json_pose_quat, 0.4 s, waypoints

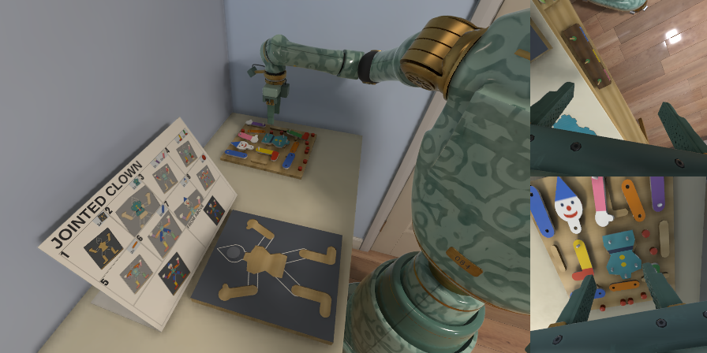R 139 -653 130, 0 0 -100, -77 -64 0, 61. L 412 120 178, 0 0 -100, 0 100 0, 110. Base. Camera 596 7 603, -39 -61 -69, -85 53 1
{"right": {"position": [0.139, -0.653, 0.130], "rotation": [0.001, -0.906, 0.423, 0.001], "gripper": 0.061}, "left": {"position": [0.412, 0.120, 0.178], "rotation": [0.000, 0.000, -1.000, 0.000], "gripper": 0.110}, "base": [0.000, 0.000, 0.000]}

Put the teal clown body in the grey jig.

{"right": {"position": [0.134, -0.656, 0.034], "rotation": [0.001, -0.901, 0.435, 0.001]}}
